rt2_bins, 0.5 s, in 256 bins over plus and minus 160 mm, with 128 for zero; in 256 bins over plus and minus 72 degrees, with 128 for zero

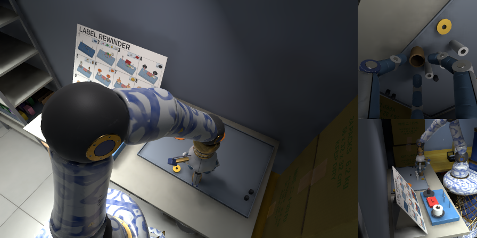R 306 -243 68, 1 0 -100, 99 -16 1, 43, tips 0 -30 147, 26 14 146, -26 15 147. Camera -12 -192 756, 61 5 -79, 12 -99 4

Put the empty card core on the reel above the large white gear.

0 128 128 119 128 128 128 178 128 128 128 128 128 128 128 128 128
